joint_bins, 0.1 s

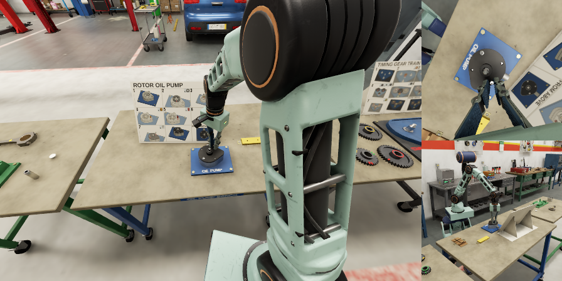R joints -39 24 -11 106 6 52 49, 434 229 86, -1 0 -100, 43 91 0, 14. Torso joints 317. Base. Head 12 48. Camera -3 151 601, 66 14 -74, 21 -98 0

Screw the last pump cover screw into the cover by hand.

136 128 137 128 123 128 89 25 128 128 128 128 128 128
